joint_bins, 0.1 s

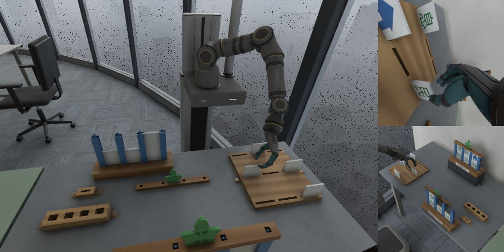R joints -59 64 -45 93 -21 18 47, 561 93 94, 1 -54 -84, 100 2 0, 31, tips 13 17 104, 18 61 105, 4 61 105. Torso joints 586. Base. Camera 1049 -266 625, -81 14 -57, 16 99 2

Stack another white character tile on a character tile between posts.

129 129 128 128 128 126 128 84 128 132 128 128 125 128 128 125 128 128 128 128 128
